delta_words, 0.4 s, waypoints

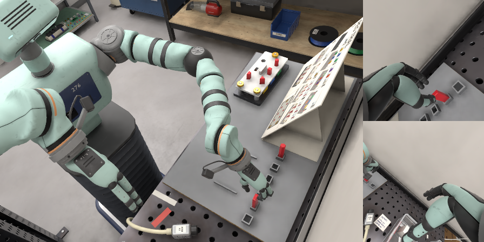R -202 464 222, 0 100 0, 76 0 -65, 81, tips 13 -10 103, 18 89 104, 3 89 105. L 70 742 313, 0 100 1, -82 0 58, 25, tips 13 -21 105, 18 -58 105, 3 -58 105. Base. Camera 866, -14 78 62, 98 18 0

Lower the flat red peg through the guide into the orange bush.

R right 0 tipaway 0 L right 4 down 29 away 1 tipaway 0 close 1t500498500i500501500m500501500 B500500500
